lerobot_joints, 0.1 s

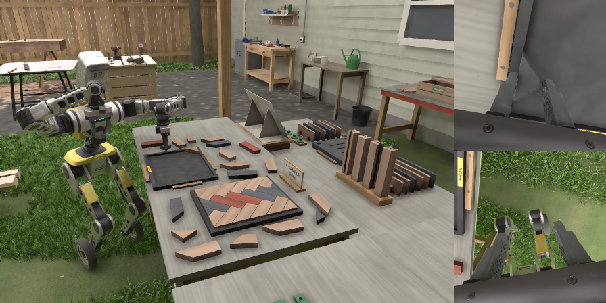R joints 120 35 -83 98 -61 109 -111, 381 -130 237, 0 0 -100, 0 -100 0, 60. L joints 94 53 -83 114 -83 99 123, 397 207 72, 0 -1 -100, 88 -47 1, 33. Torso joints 283. Base. Camera 1727 -751 749, -61 68 -41, 74 67 -1
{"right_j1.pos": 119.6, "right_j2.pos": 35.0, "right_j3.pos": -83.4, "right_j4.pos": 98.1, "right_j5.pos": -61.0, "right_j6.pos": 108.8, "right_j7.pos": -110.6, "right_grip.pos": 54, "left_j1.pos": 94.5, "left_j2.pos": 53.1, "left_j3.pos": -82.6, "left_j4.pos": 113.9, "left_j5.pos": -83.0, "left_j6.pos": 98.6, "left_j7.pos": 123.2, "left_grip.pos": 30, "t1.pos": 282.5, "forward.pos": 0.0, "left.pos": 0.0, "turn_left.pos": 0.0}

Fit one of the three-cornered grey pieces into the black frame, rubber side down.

{"right_j1.pos": 119.6, "right_j2.pos": 35.0, "right_j3.pos": -83.4, "right_j4.pos": 98.1, "right_j5.pos": -61.1, "right_j6.pos": 108.8, "right_j7.pos": -110.6, "right_grip.pos": 54, "left_j1.pos": 94.5, "left_j2.pos": 52.7, "left_j3.pos": -82.7, "left_j4.pos": 113.5, "left_j5.pos": -82.7, "left_j6.pos": 98.9, "left_j7.pos": 123.3, "left_grip.pos": 21, "t1.pos": 282.5, "forward.pos": 1.7, "left.pos": 0.0, "turn_left.pos": -0.1}
